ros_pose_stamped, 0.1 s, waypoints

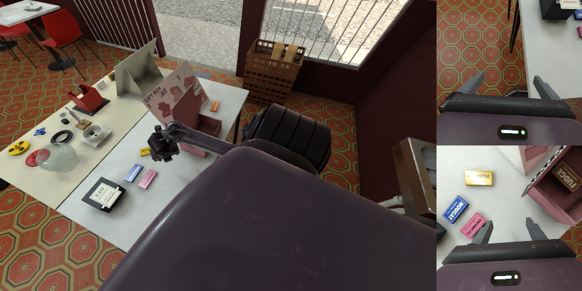R 487 -278 126, 28 -20 -94, -58 -81 -1, 73. L 316 197 109, 57 -4 -82, -1 -100 3, 110. Base. Head -60 56. Camera 89 -61 794, 28 -48 -83, -87 -50 0
right_pose: {position: {x: 0.4875, y: -0.2776, z: 0.1257}, orientation: {x: 0.938, y: -0.301, z: 0.167, w: 0.051}}
right_gripper: {position: 0.0729}
left_pose: {position: {x: 0.3162, y: 0.1973, z: 0.1095}, orientation: {x: 0.954, y: -0.001, z: 0.301, w: 0.018}}
left_gripper: {position: 0.1100}
base: {forward: 0.0000, left: 0.0000, turn_left: 0.000}
head: {pan: -1.047, tilt: 0.981}

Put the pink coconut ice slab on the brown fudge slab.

right_pose: {position: {x: 0.5195, y: -0.2240, z: 0.1174}, orientation: {x: 0.882, y: -0.436, z: 0.160, w: 0.077}}
left_pose: {position: {x: 0.3159, y: 0.1969, z: 0.1095}, orientation: {x: 0.953, y: -0.001, z: 0.301, w: 0.019}}
